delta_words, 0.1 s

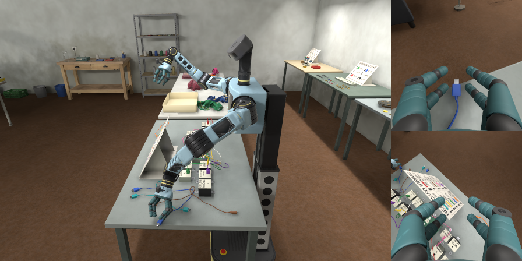R -258 385 1611, -42 83 -38, -68 0 73, 40, tips 19 -28 131, 19 28 131, -19 28 131, -19 -28 131. L -195 829 836, -27 71 -65, -92 0 39, 31, tips 19 24 131, 19 -23 131, -19 -24 131, -19 24 131. Base. Camera 888, -1 43 90, 100 2 0

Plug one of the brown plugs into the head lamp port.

R right 0 close 1m500499499r500500500 L down 25 tipaway 0 open 1t500500500i500500500m500500500r500500500 B500500500
